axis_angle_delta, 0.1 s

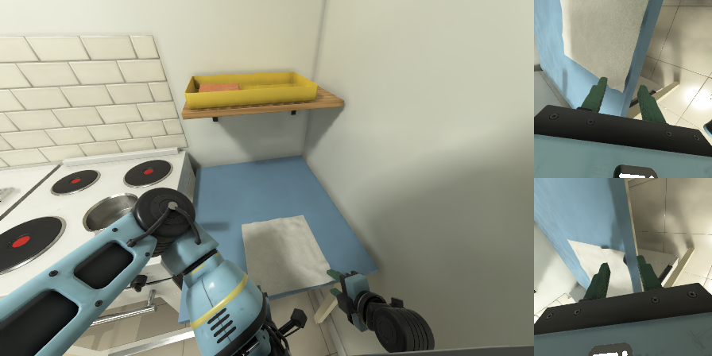R 351 -213 818, 66 22 -72, -71 -13 -69, 45. L 314 12 818, 68 8 -73, -72 -12 -69, 51. Base. Head -3 40. Camera 155 -4 1400, 76 -4 -64, -5 -100 0

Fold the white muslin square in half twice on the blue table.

right position: -0.1 0.0 -0.2; rotation: -0.03 -1.00 0.05 0.6
left position: -0.1 0.0 -0.3; rotation: -0.05 -0.92 0.39 1.0
base: 0.0 0.0 0.0
